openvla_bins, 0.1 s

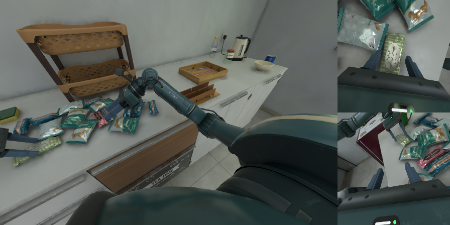R -230 -1 434, -77 64 -2, -38 -43 82, 60. L -529 133 438, 39 39 83, 67 50 -55, 67. Base. Head -30 42. Camera 1347, 0 -74 -67

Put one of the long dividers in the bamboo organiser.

128 128 128 128 128 128 138 128 131 130 128 128 128 155 128 128 128 128 128
